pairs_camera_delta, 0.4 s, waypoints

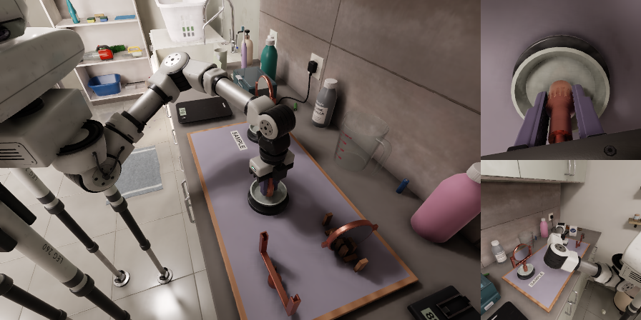R 82 81 663, 1 74 67, 86 -34 37, 27. Base. Camera 572, -1 -74 -67

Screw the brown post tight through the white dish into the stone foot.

position x=+0 y=+3 z=+2 rotation rx=+0.0 ry=+30.6 rz=+28.1 grip=-7
